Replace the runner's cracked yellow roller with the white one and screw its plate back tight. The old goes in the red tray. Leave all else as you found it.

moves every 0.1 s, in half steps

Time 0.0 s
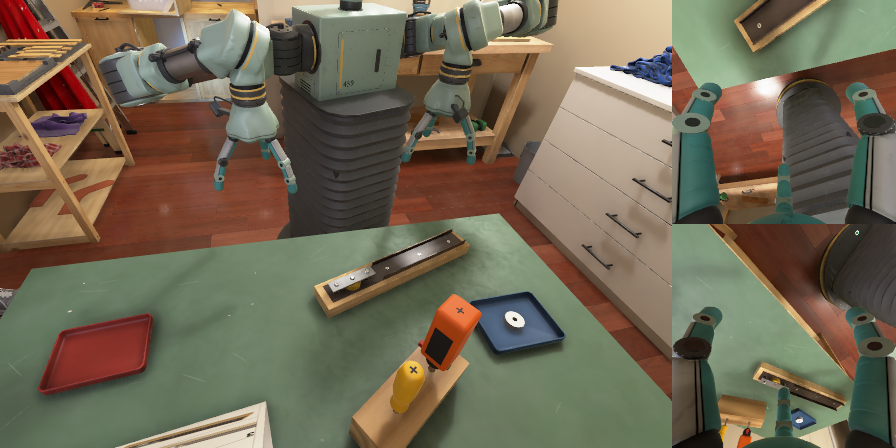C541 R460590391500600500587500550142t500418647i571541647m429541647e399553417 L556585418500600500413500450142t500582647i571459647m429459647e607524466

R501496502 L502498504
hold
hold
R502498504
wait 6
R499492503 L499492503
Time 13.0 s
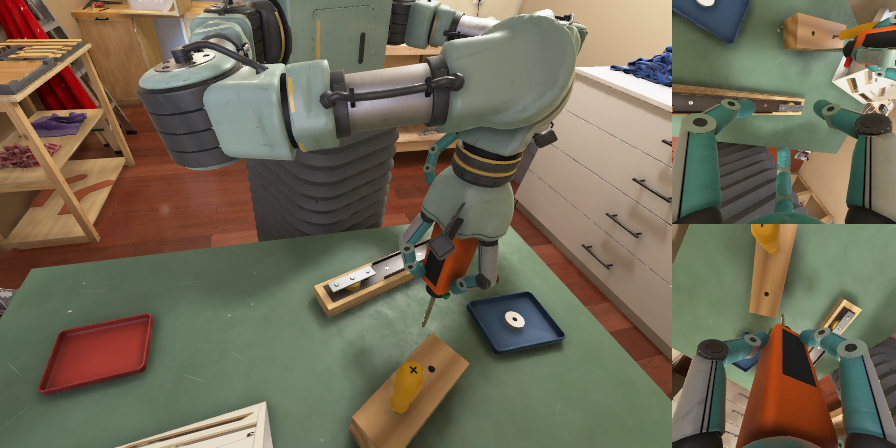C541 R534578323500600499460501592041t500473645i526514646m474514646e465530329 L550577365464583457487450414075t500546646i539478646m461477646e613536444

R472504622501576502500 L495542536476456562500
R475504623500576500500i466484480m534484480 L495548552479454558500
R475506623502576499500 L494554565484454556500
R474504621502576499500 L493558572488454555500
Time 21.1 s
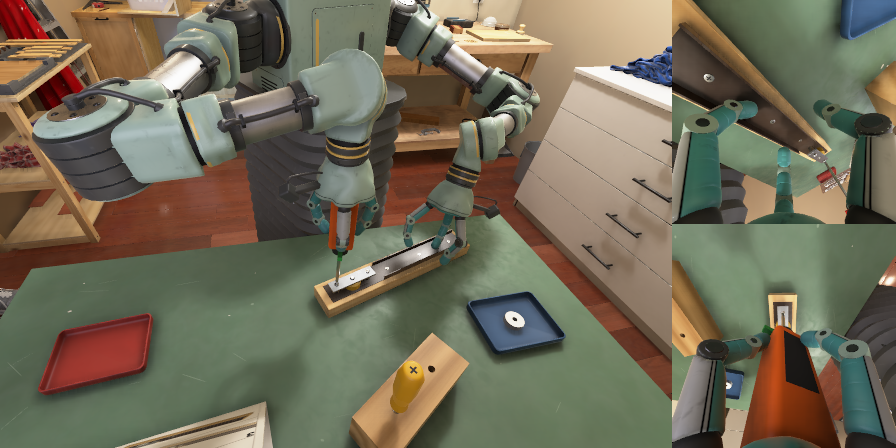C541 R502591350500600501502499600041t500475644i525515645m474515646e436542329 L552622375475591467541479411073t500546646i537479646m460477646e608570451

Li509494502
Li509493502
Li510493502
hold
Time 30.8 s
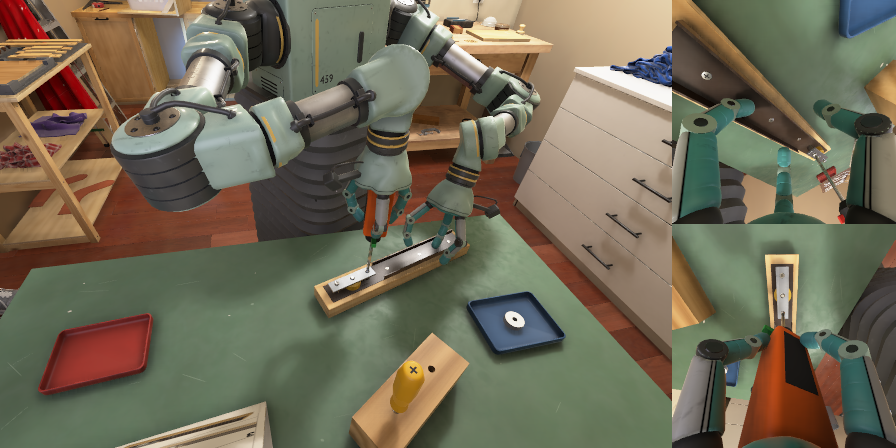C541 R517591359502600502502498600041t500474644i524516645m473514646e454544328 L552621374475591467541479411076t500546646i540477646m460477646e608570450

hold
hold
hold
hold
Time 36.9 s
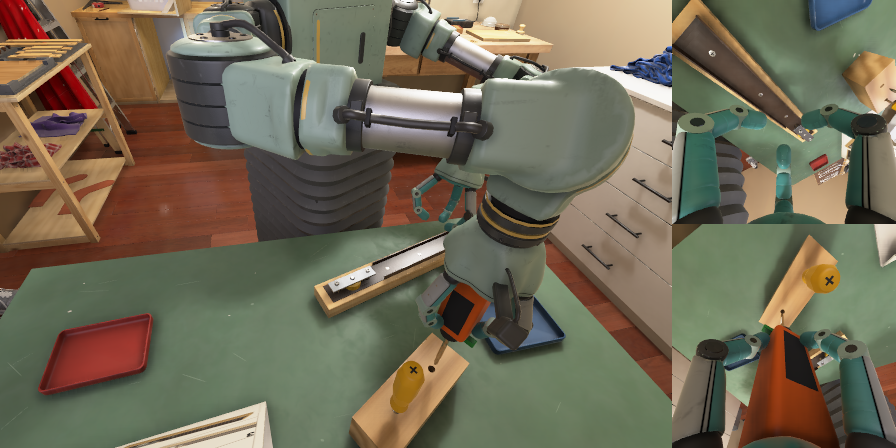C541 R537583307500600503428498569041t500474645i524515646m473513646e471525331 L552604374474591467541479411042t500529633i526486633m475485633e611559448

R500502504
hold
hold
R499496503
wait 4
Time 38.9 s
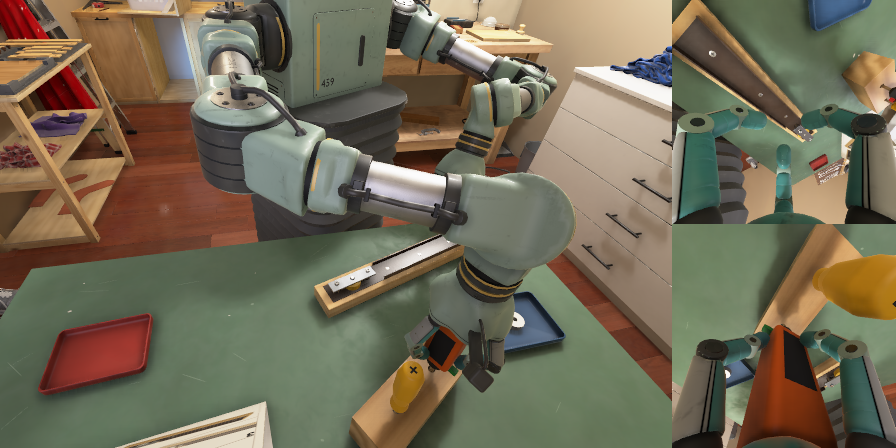C541 R537602307498600503428497569043t500473645i525516646m472513646e472538331 L552604374474591467541479411042t500529633i525486633m475485633e611560448

Rt500498500i502501500m499501500
Rt500497500i502501500m498502500
Rt500497500i503502500m498502500
Rt500489501i510505500m492506500
Ri509504500m493506500
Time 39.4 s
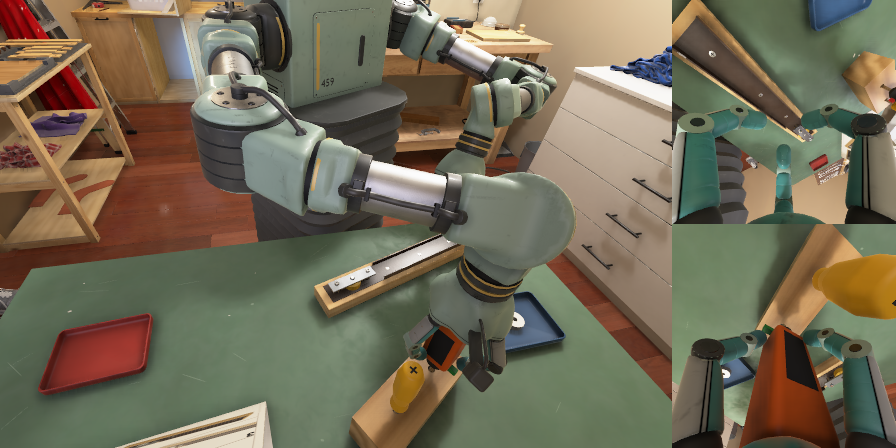C541 R537602307498600503428497569053t500468645i529518646m468516646e472538331 L552605374474591467541479411042t500529633i525486633m475485633e611560448

Rt500491501m496505500
Rm499502500
hold
hold
R499474503t500499500 L488482496502500499500
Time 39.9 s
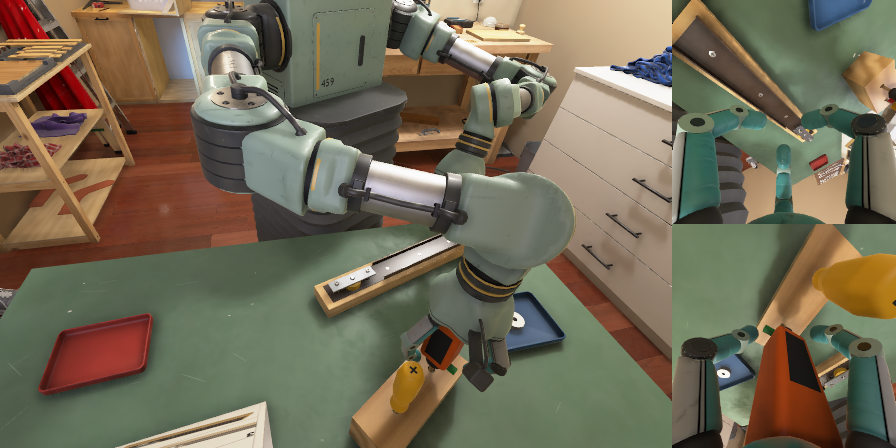C541 R537602307498600503428497569067t500459646i536521646m464521646e472538331 L552605374474591467541479411042t500529633i525486633m475485633e611560448

R499448503 L470472491507498495500
R499414503 L438478476513496490500
R497398503t500504500i497498500m503498500 L409498464523492486500
R497388503t500507500i494497500m506497500 L387516451527492482500
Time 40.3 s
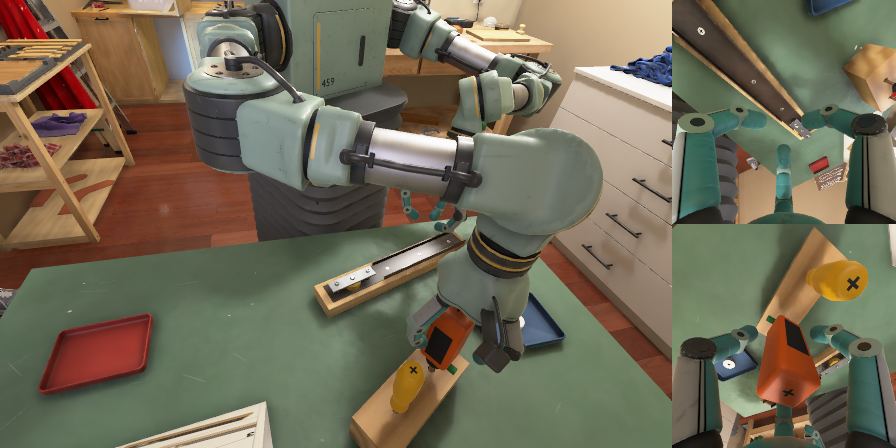C541 R537590307498600502428497569067t500459646i536521646m464520646e472531331 L543602371479594473542484411042t500529633i526486633m475485633e605555435

R499388503t500507499i491495499m509495498 L377524449529490482500
R499390503t500502500i498499500m502499500 L375526447528490480500
R500398504t500504500i497498500m504498500 L377528449527490480500
R500426506i498498501m502499501 L388534453525492481500
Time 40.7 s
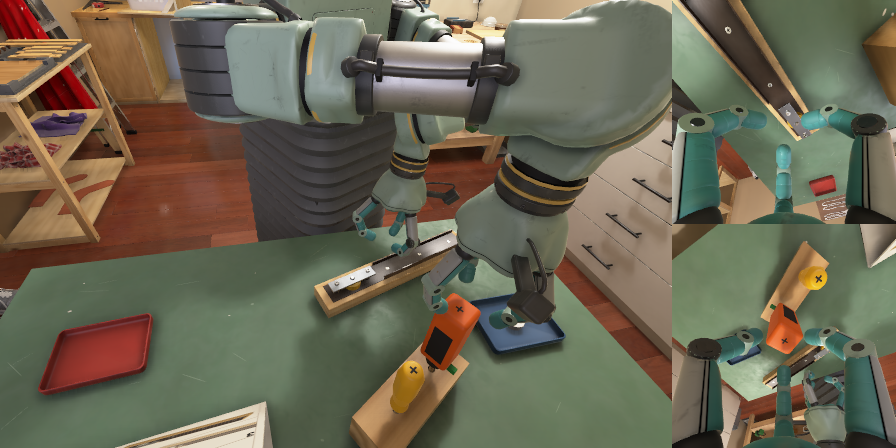C541 R537571306498600503428497569054t500465646i530518646m470517646e473518332 L522607361492599490546495412042t500529633i525486633m475485633e580550412

R500458506t500501500i499499500m502499500 L404544461521492483500
R502484504t500511497i485491495m515491495 L438544476513494488500
Rt500501500i499499500m501499500 L470540491
Rt500507499i492495498m508495498 L494528500
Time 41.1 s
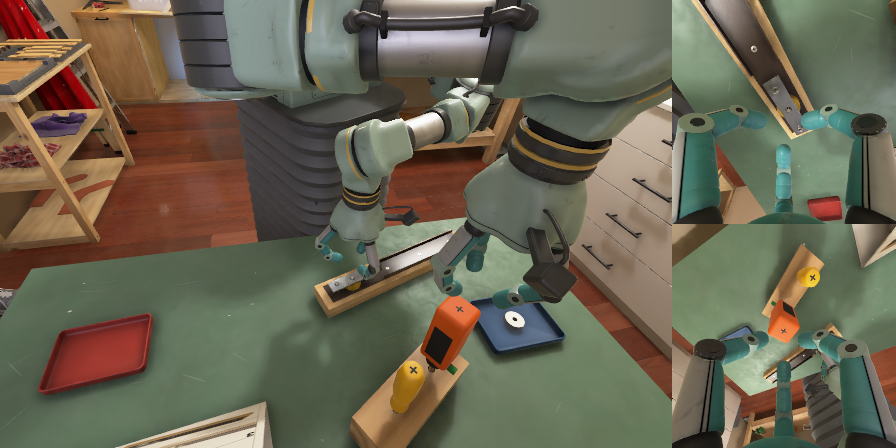C541 R537566306498600503428497569035t500473645i521512644m479512644e474515333 L509615356500600501550500413042t500529633i525486633m475485633e561551403

R502498506t500496502i506504503m494504503 L499520503
L501510502
hold
L499500503
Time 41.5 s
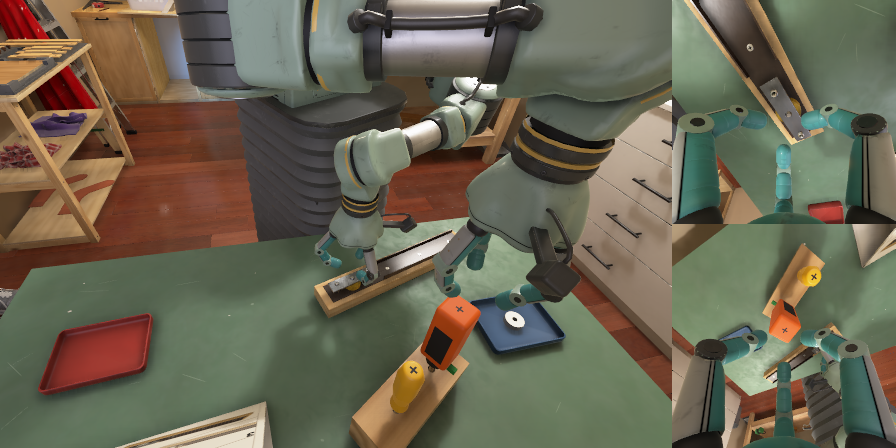C541 R537566307498600503428497569045t500469647i526515647m474515647e474515333 L509618356500600500550500413042t500529633i525486633m475485633e560553403

hold
hold
hold
hold
hold
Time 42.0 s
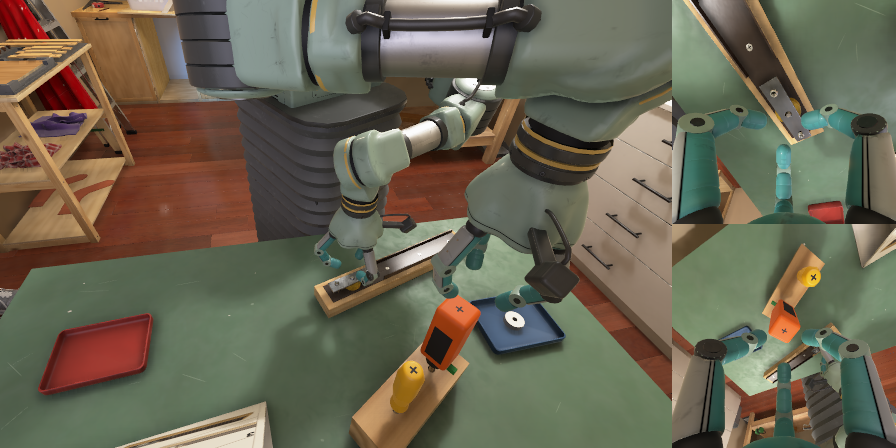C541 R537566306498600503428497569047t500469647i527516647m473516647e474515333 L509618356500600500549500413042t500529633i525486633m475485633e560553403

hold
L500516504
L498534505
L498542505
L498532505
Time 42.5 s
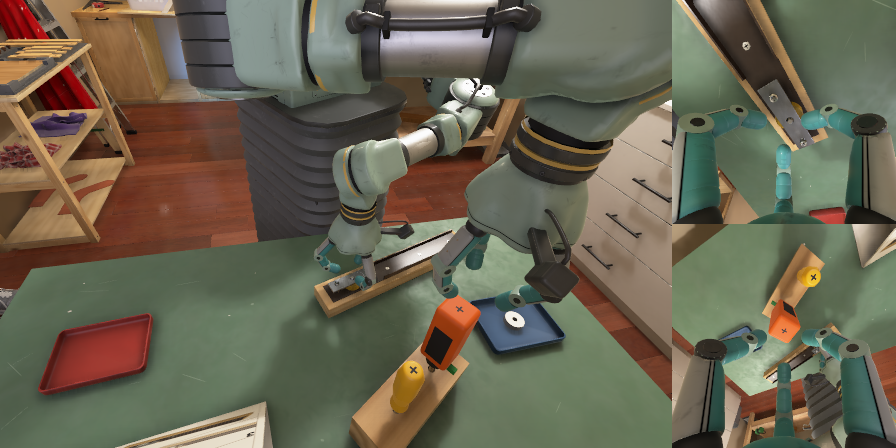C541 R537566306498600503428497569047t500469647i527516647m473516647e474515333 L508623356500600500550500413042t500529633i525486633m475485633e560557404

L500518504
hold
hold
hold
Lt500494500i495502500m504503500
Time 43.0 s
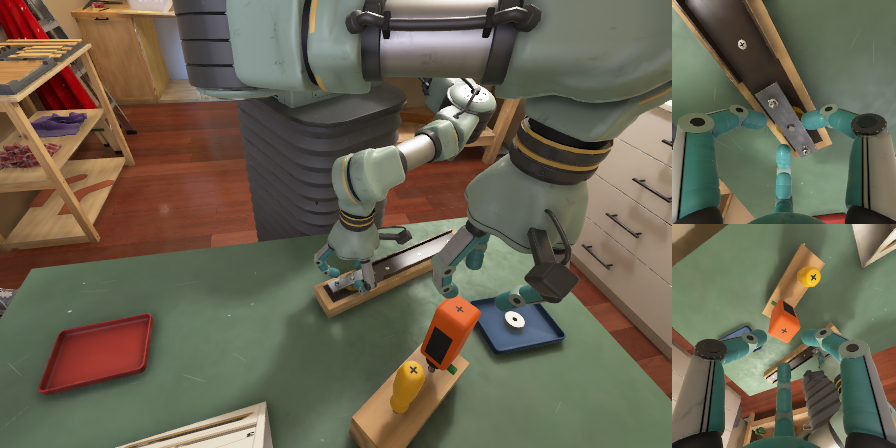C541 R537566306498600503428497569047t500469647i527516647m473516647e474515333 L508626356500600500549500413042t500529633i525486633m475485633e559558404

hold
Li495502500m504503500
Lt500502500i495503500m505503500
Li495503500m505502500
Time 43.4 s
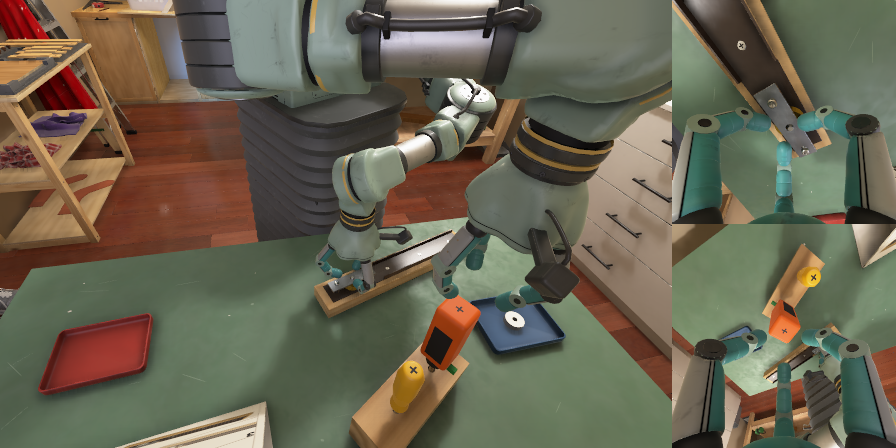C541 R537566306498600503428497569047t500469647i527516647m473516647e474515333 L508626356500600500550500413032t500525633i520488633m479488633e559558404

Li495503500m505502500
Li495503500m505503500
Li495503500m504503500
Li495503500m505503500
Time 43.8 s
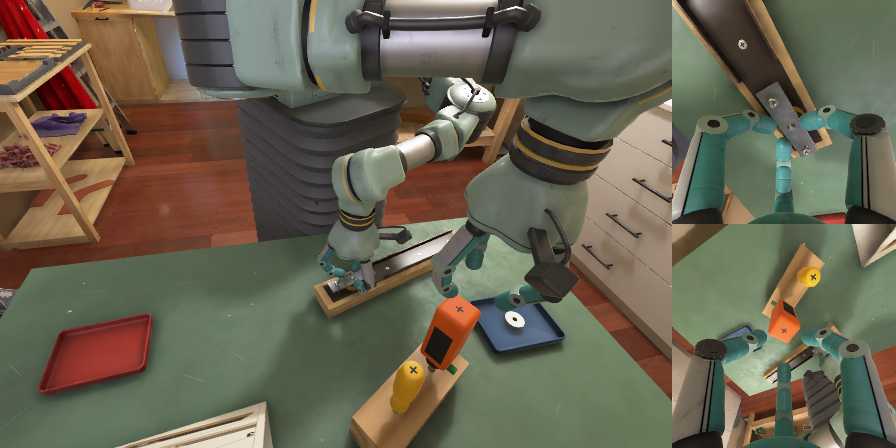C541 R537566306498600503428497569047t500469647i527516647m473516647e474515333 L508626356500600500549500413025t500528633i515491633m485491633e559558404

Li499501500m505503500
Li501500499m505503499
Li501500499m505504499
Lt500505501m505504499
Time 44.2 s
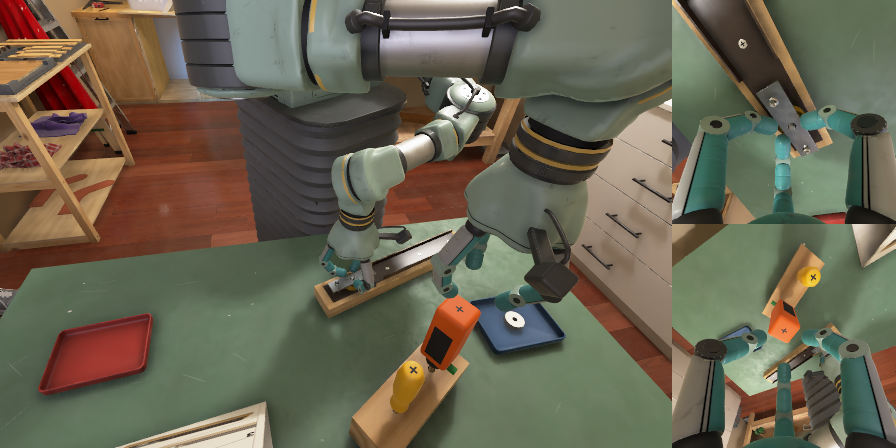C541 R537566306498600503428497569047t500469647i527516647m473516647e474515333 L508626356500600500549500413022t500528633i514492633m489492634e559558404

Lm505505499
Lt500503501i498501499m502503498
Lt500498499i495503497m503503496
Lm503503496
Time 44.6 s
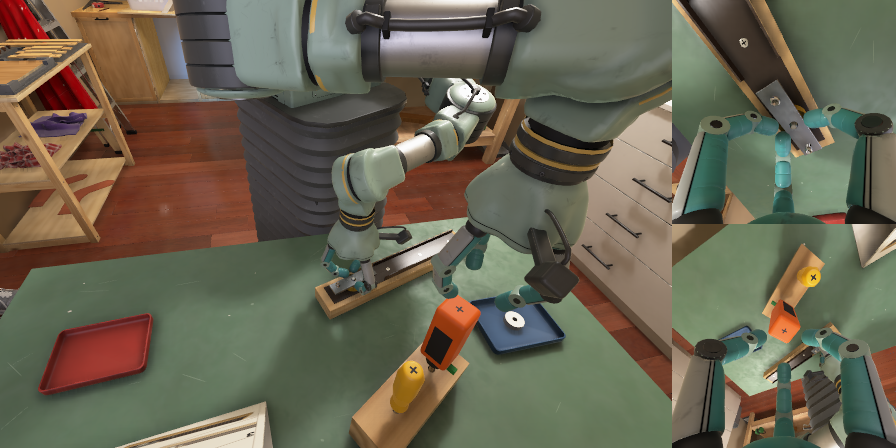C541 R537566306498600503428497569047t500469647i527516647m473516647e474515333 L508626356500600500549500413021t500532634i512492632m492494633e559558404

Lt500497498i496503498
hold
Li500501500m502503498
Lt500499500m501502499
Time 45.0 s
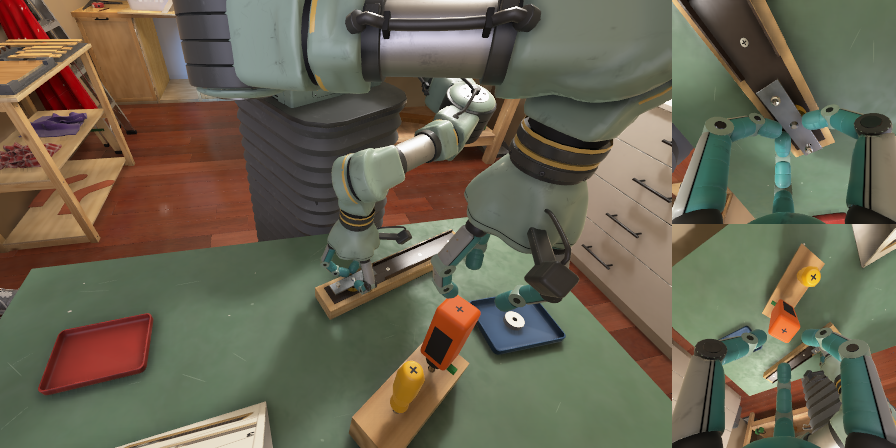C541 R537566307498600503428497569047t500469647i527516647m473516647e474515333 L508626356500600500549500413017t500530632i509494631m493495632e559558404

hold
hold
Lt500500501
Lt500500499i500501500m500501500
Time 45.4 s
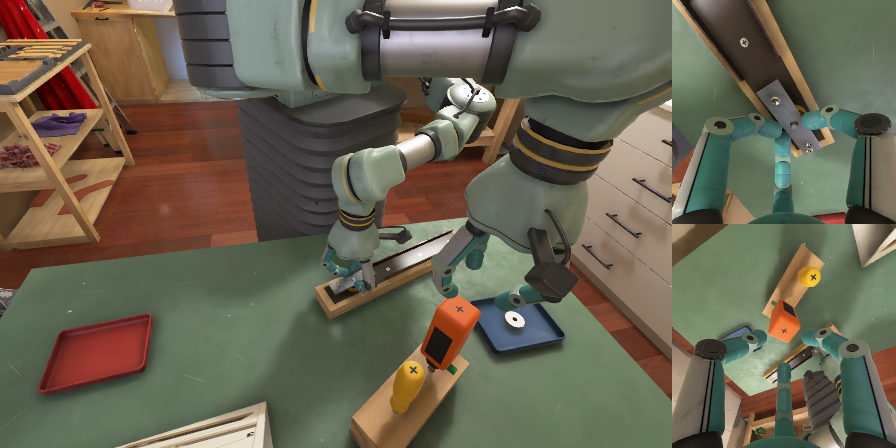C541 R537566306498600503428497569047t500469647i527516647m473516647e474515333 L508626356500600500549500413017t500530633i509494631m493494632e559558404

Lt500501500i501499500m499499500
Lt500502503i502499500m498499500
Lt500503505i504498500m496498500
Lt500504507i505498500m496498500
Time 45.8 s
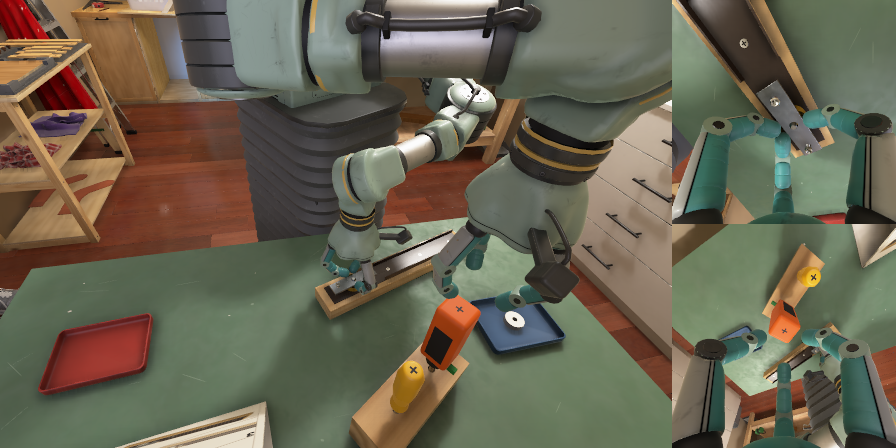C541 R537566306498600503428497569047t500469647i527516647m473516647e474515333 L508626356500600500550500413021t500532635i511493631m492493632e559558404

Lt500504505
Lt500506505i502499500m498499500
L499502503502500499500t500505502
Lt500503500
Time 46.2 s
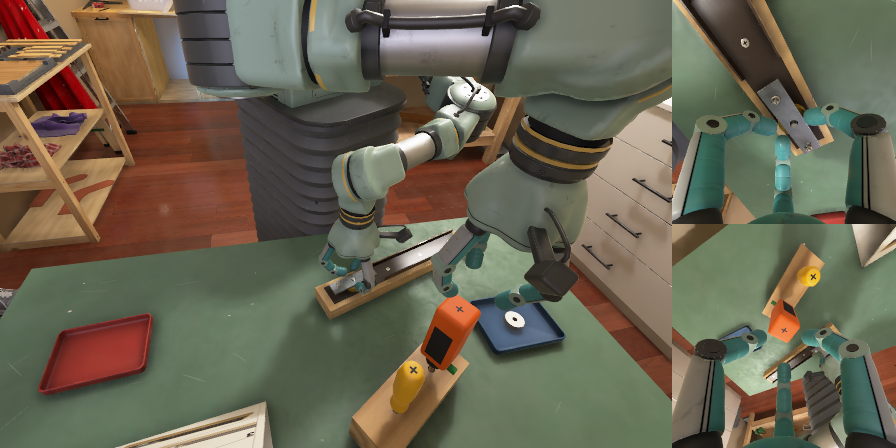C541 R537566307498600503428497569047t500469647i527516647m473516647e474515333 L508625356500600499550500413026t500533638i514491631m489492632e559558404

Lt500502498
L502502504t500503499
Lt500501500i504497500m496498500
Lt500499500i507496501m493497500
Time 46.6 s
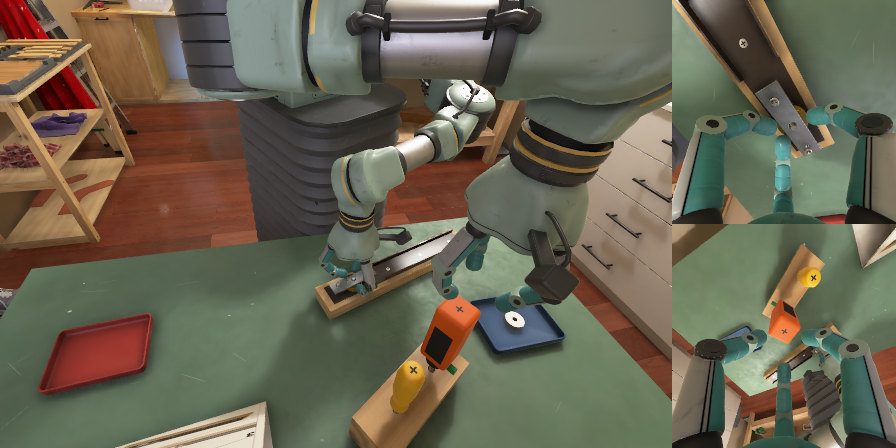C541 R537566306498600503428497569047t500469647i527516647m473516647e474515333 L508626356500600500550500413029t500536637i515491631m488492632e559558404

Lt500498499i509495502m488494501
Lt500497497
hold
Lt500498498i502499500
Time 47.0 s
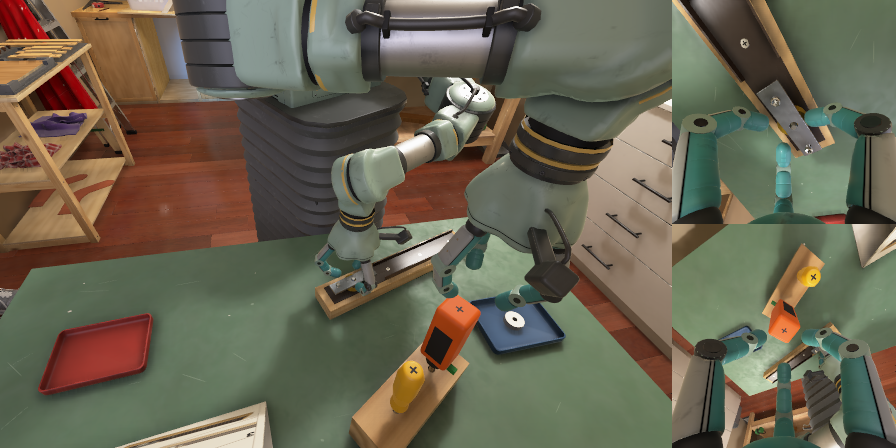C541 R537566306498600503428497569047t500469647i527516647m473516647e474515333 L508626356500600500550500413042t500533635i523486632m477486633e559558404

Lt500498498
Lt500498498
Lt500498498
Lt500498498
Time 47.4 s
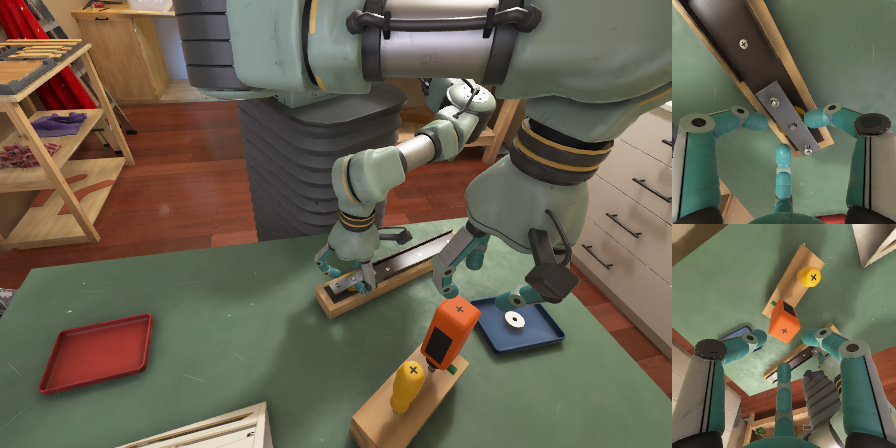C541 R537566306498600503428497569047t500469647i527516647m473516647e474515333 L508626356500600500550500413043t500533633i524486632m476486633e559558404

hold
L499486503
L501472502t500498500
L501464502t500497501
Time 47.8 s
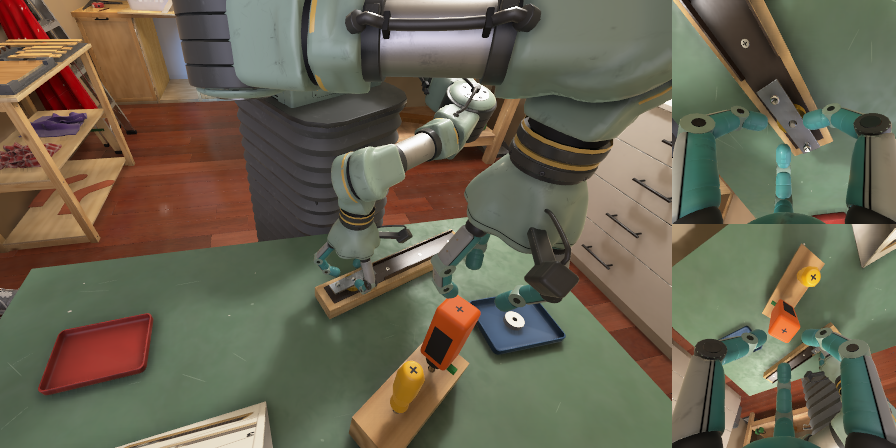C541 R537566306498600503428497569047t500469647i527516647m473516647e474515333 L508624356500600500549500413042t500531632i524486632m476486633e559557404

L502466504
L500476504m499500500
L499482503i501500500
L499488503
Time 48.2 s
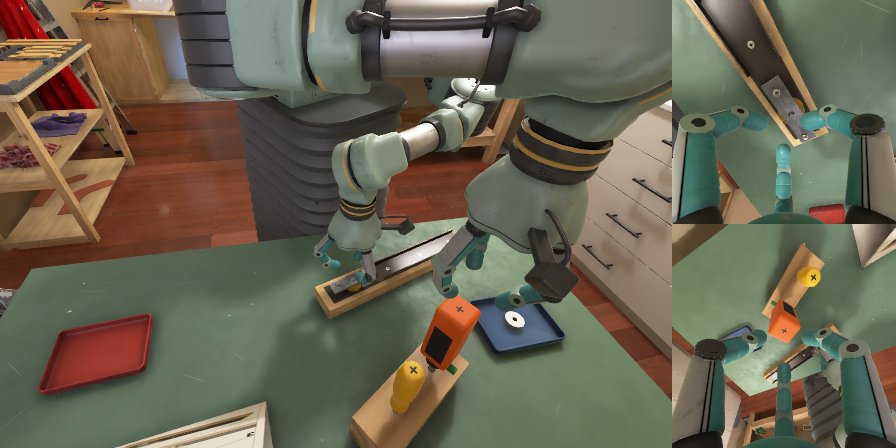C541 R537566306498600503428497569047t500469647i527516647m473516647e474515333 L508620356500600500550500413040t500528633i524486632m475486633e560554403

hold
hold
L502496504
hold
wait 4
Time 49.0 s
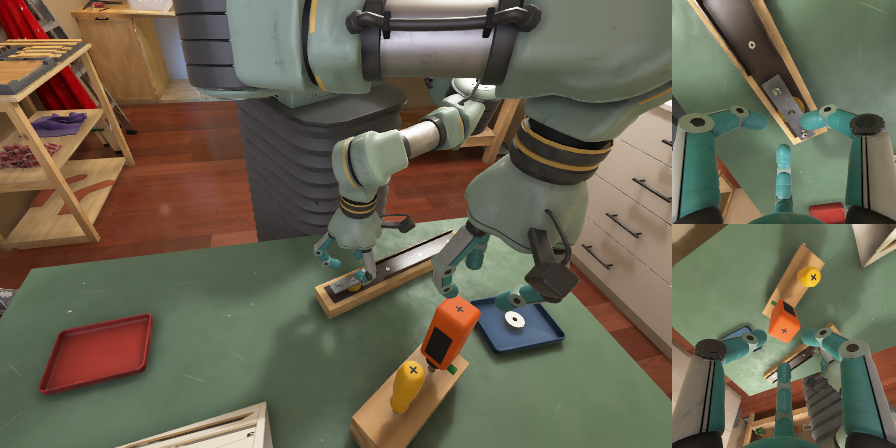C541 R537566306498600503428497569047t500469647i527516647m473516647e474515333 L508619356500600500550500413041t500528633i525486632m475485633e560553403

L502514499498500501500
L503530497
L502538499
L501530502
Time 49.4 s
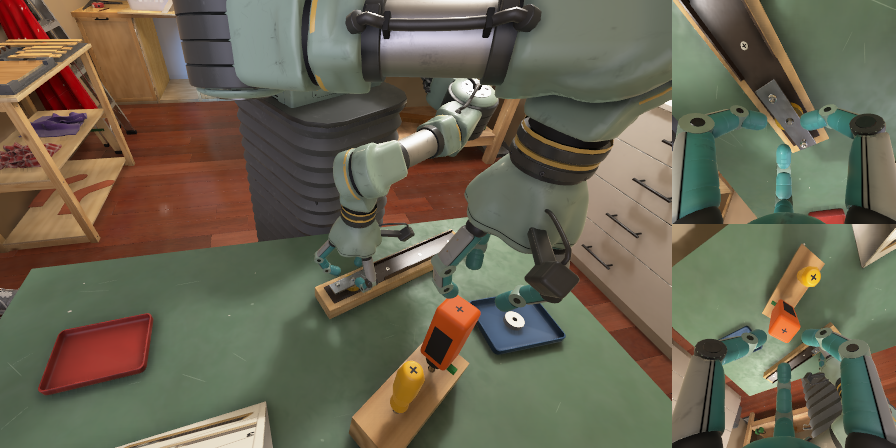C541 R537566306498600503428497569047t500469647i527516647m473516647e474515333 L509624355500600500550500413041t500528633i525486632m475485633e559556403

hold
hold
L501498502
Lt500496500i497502501m504503500
Lt500495500i496502501m505503500
